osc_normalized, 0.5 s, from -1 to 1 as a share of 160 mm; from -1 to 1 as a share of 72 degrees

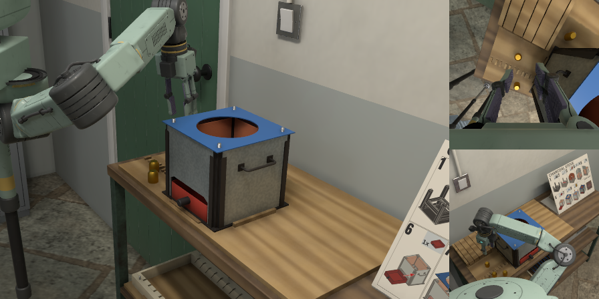R 597 86 181, 11 7 -99, 88 -47 6, 42. Base. Camera 691 -1162 600, 1 92 -39, 100 0 4

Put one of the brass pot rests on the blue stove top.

[-0.018, 0.118, -0.493, -0.055, 0.071, 0.049, 0.30, 0.000, 0.000, 0.000]
